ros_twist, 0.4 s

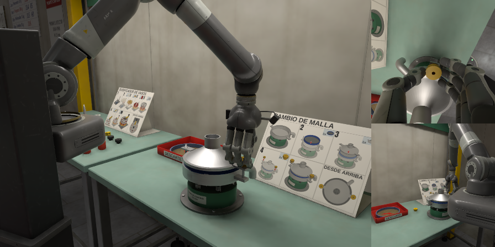R 346 -474 196, 0 0 -100, -98 20 0, 34, tips 0 -29 176, 30 24 178, 0 29 178, -30 24 177. Base. Camera -536 -652 542, 89 38 -25, 39 -92 -2

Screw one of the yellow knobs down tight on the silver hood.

twist: {linear: {x: 0.001, y: 0.001, z: 0.000}, angular: {x: 0.00, y: -0.01, z: 0.83}}
gripper: {position: 0.044}
thumb: {thumb_x: 0.000, thumb_y: -0.021, thumb_z: 0.002}
index: {index_x: 0.000, index_y: 0.017, index_z: 0.000}
middle: {middle_x: 0.000, middle_y: 0.021, middle_z: 0.002}
ring: {ring_x: 0.000, ring_y: 0.017, ring_z: 0.001}
cmd_vel: {linear: {x: 0.000, y: 0.000}, angular: {z: 0.000}}
